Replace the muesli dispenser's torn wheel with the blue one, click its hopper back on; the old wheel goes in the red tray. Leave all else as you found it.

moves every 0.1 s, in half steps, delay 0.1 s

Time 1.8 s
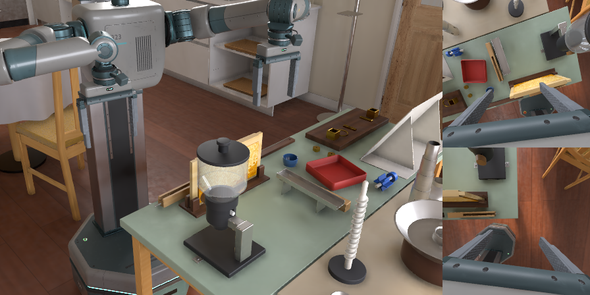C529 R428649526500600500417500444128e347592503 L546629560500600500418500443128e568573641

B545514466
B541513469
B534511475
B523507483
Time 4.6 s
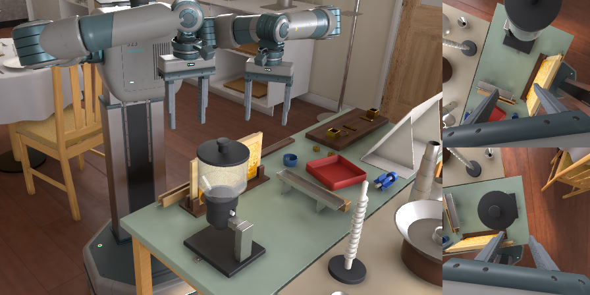C529 R488619499499600501412500452063e405569497 L535636544501600500405501532092e584578612

R610510477 L467510523501542503500
R584516484496500498500 L473508517499532502500
R556516489 L480504512500522500500e499502497
R527510492
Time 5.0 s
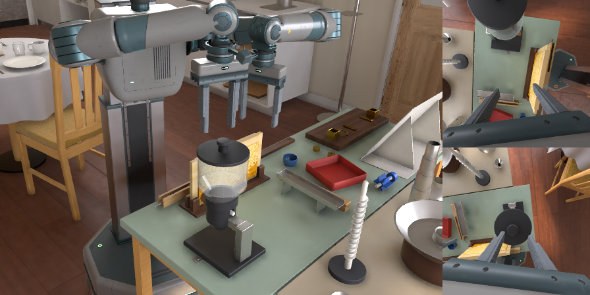C529 R504621496499600501412500452063e421570502 L530638547500600500414500551092e584579612

L491498504500504500497
L495498502500502500497
R497500501
L499498502500500500500
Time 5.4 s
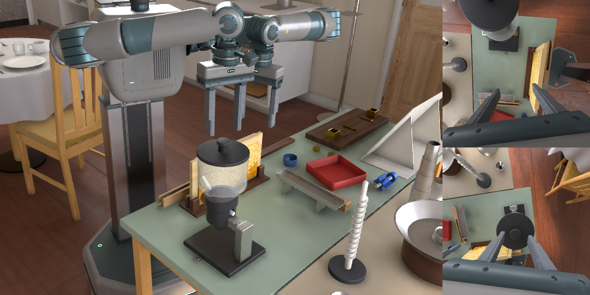C529 R506621495500600500412500452063e422571503 L530638547500600500416500554089e584579612

hold
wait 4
R495496502 L495498502
L495496502
hold
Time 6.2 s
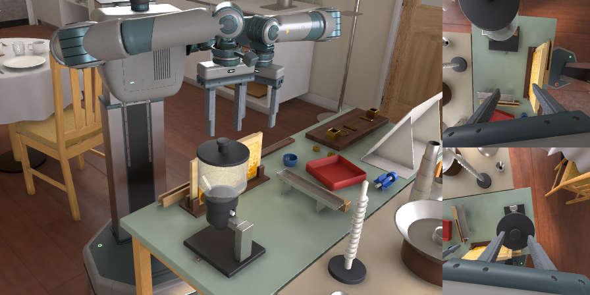C529 R506622495500600500412500452063e422571502 L530638547500600500415500553089e584579612

R495496502
hold
hold
hold
R497512505
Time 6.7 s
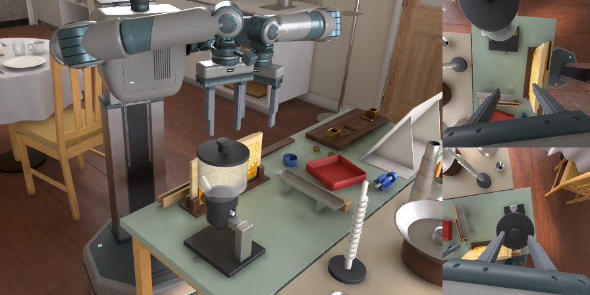C529 R505621495500600500412500452063e422571502 L530638547500600500415500553089e584579612

R498526508500500500491
R498546508
R498556508500500500494
R497556505
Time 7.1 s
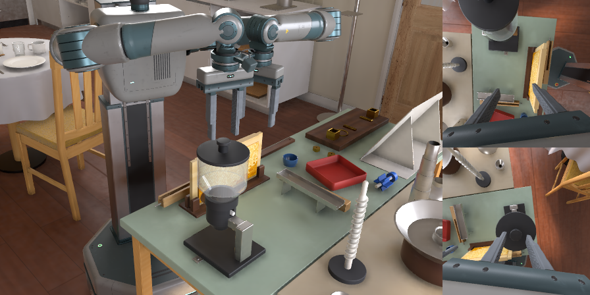C529 R505628496500600500412500452048e421575501 L530638547500600500415500553089e584579612

R498544504
R496526503
hold
hold
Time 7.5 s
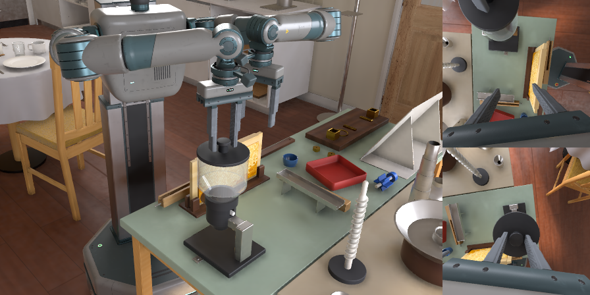C529 R505634497500600500412500452048e421578500 L529638547500600500415500553089e584579612

R497498501500500500460
R497498501500500500460
R497498501500500500460
R497498501500500500490
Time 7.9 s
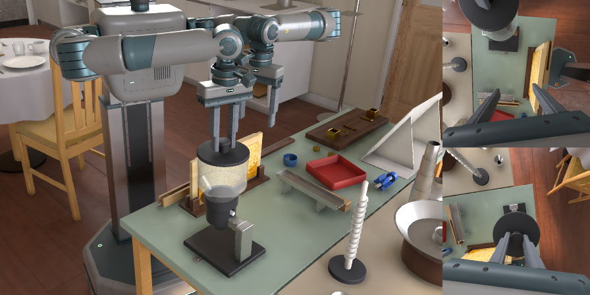C529 R505634497500600500412500452035e421578500 L529638547500600500415500553089e584579612

R497498501500500500490
R497498501500500500490
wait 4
R496490503 L495500497500504500500
R496478503 L490502493500510500500
R496462503 L483506486500520500500
R495448502 L475510480500530500500
R488440498 L470514472500538500500
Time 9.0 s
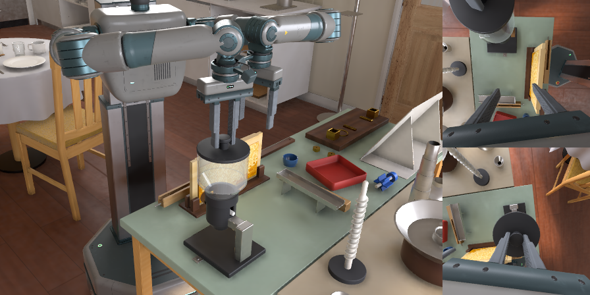C529 R505629497500600500412500452035e421575501 L528639545500600500421500561089e583580609

R475438487 L468518467500544500500
R451452465 L466520466500546500500
R426472444 L465518463498546499500
R405490428e418502474 L465518463498546499500e476512455
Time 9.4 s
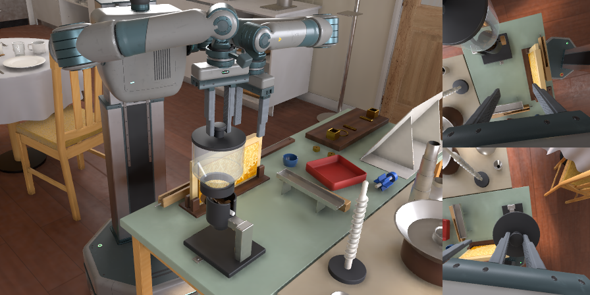C529 R499621492500600500412500452035e416572500 L523642539500600500440500580089e579582601

R395498421e410506474 L463518464498546499500
R390502418 L464518465500546500500
R391502421 L466518466500546500497
R398502424 L467520464500546500500
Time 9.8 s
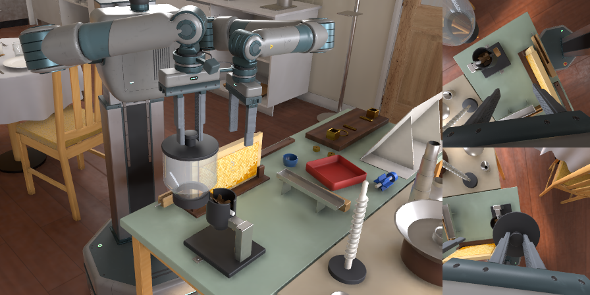C529 R481622478500600500412500452035e399573495 L517646532500600500464500593086e575584594

R407500432 L468520467498546499500
R428500448 L466518466498546499500
R450498466 L468518467498548499495
R475496484 L469518465500546500500
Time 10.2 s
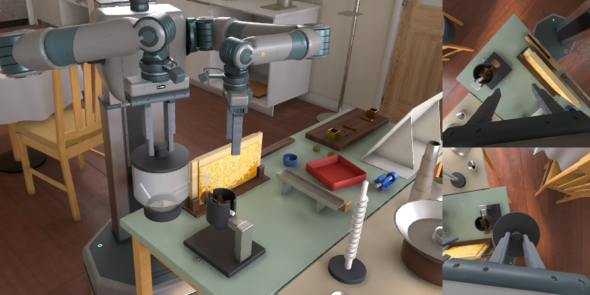C529 R468622467500600500412500452035e389575494 L511649526501600500491500600081e570587587

R489496494 L469520465499546502496
L469518465499546502500
L468518467497546501496e469512465
L468518467498546499500
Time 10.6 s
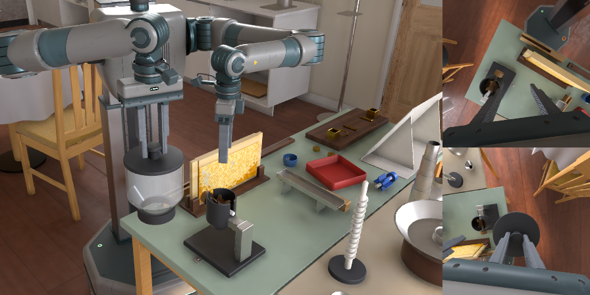C529 R466622466500600500412500452035e388575494 L506653520500600500519500598073e565590581

L468518467498546499495
L468518467500548500500
L469518465500548500495
L469520465500546500500
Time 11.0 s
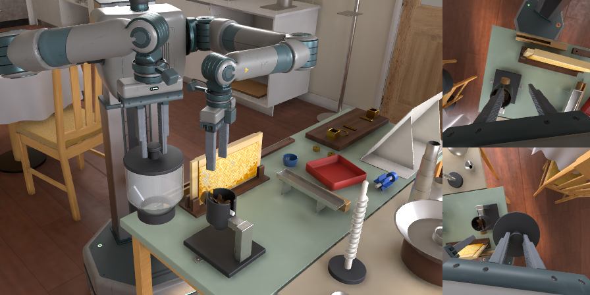C529 R466623466500600500412500452035e388575494 L500656513500600501546499589063e559592575

L468524467498544499497
L472534471497540501500
L477544476497534501500
L485546485497522501500
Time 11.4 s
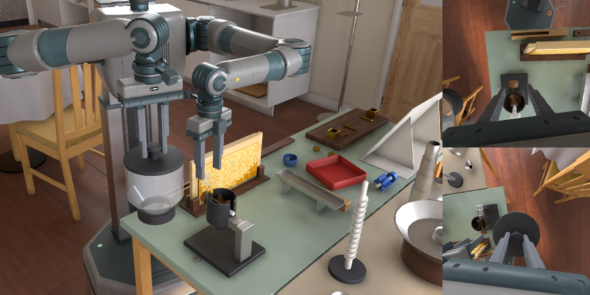C529 R466623466500600500412500452035e388575494 L496661508500600500564500577060e554594571

L492540494
L500524500500504500500
hold
hold
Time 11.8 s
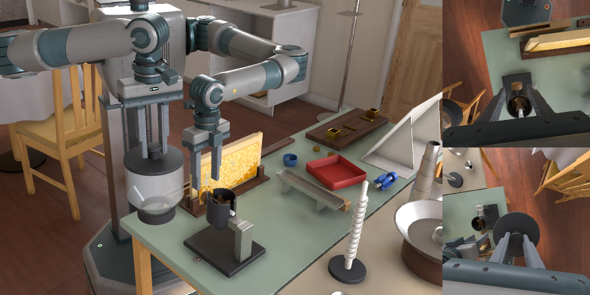C529 R466623466500600500412500452035e388575494 L495667506500600500570500571060e552599569

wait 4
R503496506 L502498505
hold
hold
R503496504 L503498504
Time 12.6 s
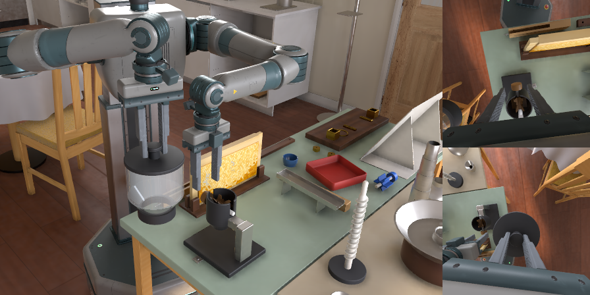C529 R467623467500600500412500452035e388575494 L495668507500600500570500571060e553599569

hold
L501498503
hold
L501502503
L502510501
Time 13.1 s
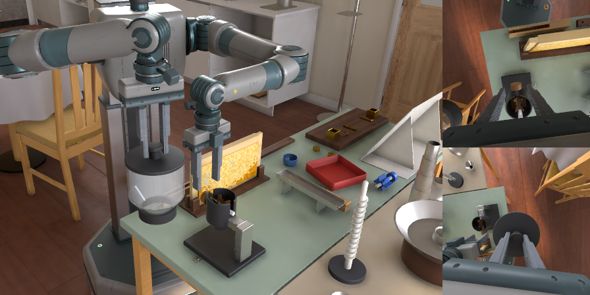C529 R467623467500600500412500452035e388575494 L495668507500600500570500571060e553599569

L502522501498500499497e497508496
L501538498
L501548498498500499493
L501552498
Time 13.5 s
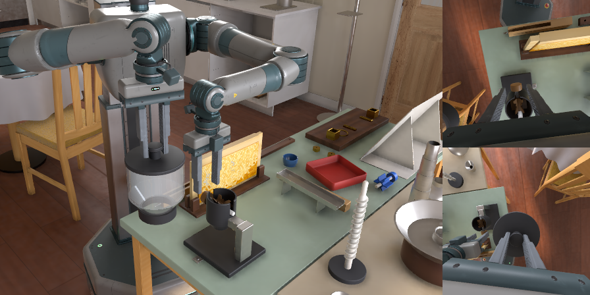C529 R467623467500600500412500452035e389575494 L495672506500600500570500571051e552602569

L502546501499500502497
L501538503
L501526503
hold
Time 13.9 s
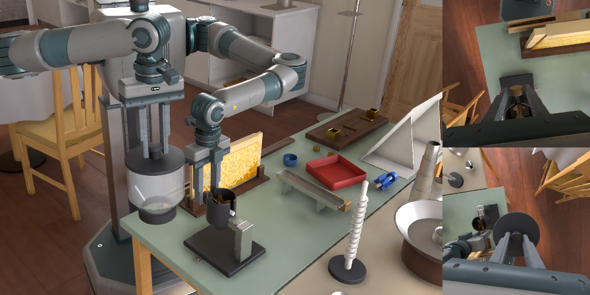C529 R467623467500600500412500452035e388575494 L495680506500600500570500572048e552607569

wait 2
L500498504500500500460
L501498503500500500460
L501498503500500500460
hold
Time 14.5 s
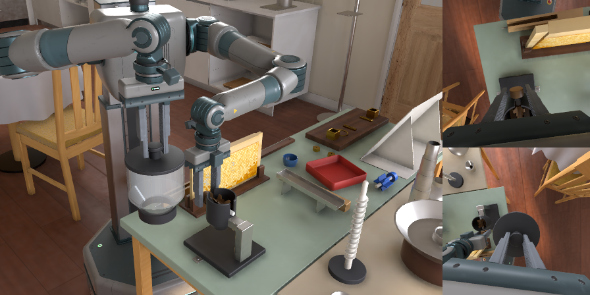C529 R467623467500600500412500452035e388575494 L495682506500600500570500572048e552607569

hold
L498498504500500500490
L498498504500500500490
L498498504500500500490
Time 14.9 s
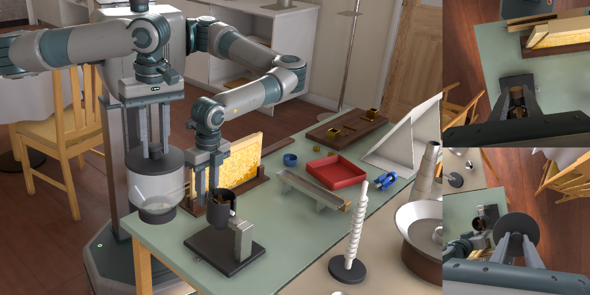C529 R467623467500600500412500452035e388575494 L495682506500600500570500572034e552607569

L501498503
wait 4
L501484503
L501468503
L499444502
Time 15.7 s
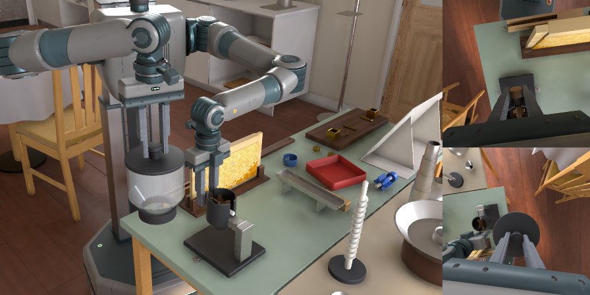C529 R467623467500600500412500452035e388575494 L495681506500600500570500572034e553606569

L500428504
L503414506498498499500
L509412512500492500500e508446506
L522426519500482500500e516454513
